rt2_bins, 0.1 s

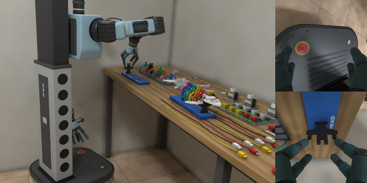R 481 57 856, 13 42 -90, -94 33 2, 50, tips 18 -32 131, 19 34 131, -19 28 131, -19 -28 131. L 126 108 345, 19 -50 -85, -5 -87 50, 112, tips 19 66 131, 19 -66 131, -19 -66 131, -19 66 131. Base. Camera -768 -1312 1173, 68 68 -27, 72 -69 5

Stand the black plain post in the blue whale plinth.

0 128 128 128 128 128 128 161 128 128 128 128 128 128 128 128 128 128 128 128 128 128 128 128 128 128 0 128 128 128 128 128 128 128 128 128 128 128 128 128 128 128
